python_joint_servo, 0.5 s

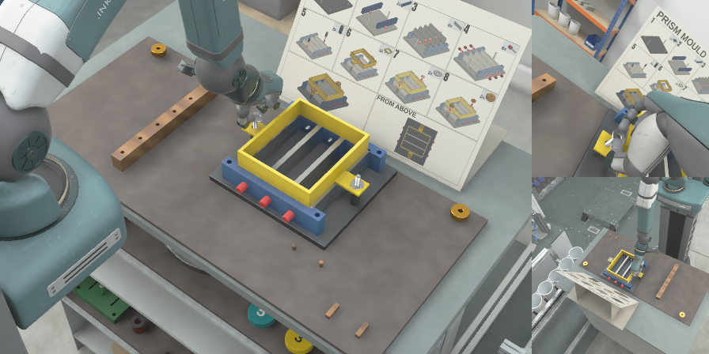R joints -2 52 120 -30 8, 552 41 85, 1 9 -100, 100 -7 0, 8, tips 18 30 107, 18 62 108, 7 45 64. Torso joints 836. Base. Camera -243 -623 1079, 52 42 -74, 63 -78 0
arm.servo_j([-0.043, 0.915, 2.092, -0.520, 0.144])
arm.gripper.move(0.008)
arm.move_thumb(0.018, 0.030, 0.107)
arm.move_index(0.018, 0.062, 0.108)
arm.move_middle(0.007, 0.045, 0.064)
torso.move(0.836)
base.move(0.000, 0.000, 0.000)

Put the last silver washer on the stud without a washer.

arm.servo_j([-0.048, 0.920, 2.097, -0.531, 0.148])
arm.gripper.move(0.000)
arm.move_thumb(0.017, 0.033, 0.106)
arm.move_index(0.019, 0.056, 0.105)
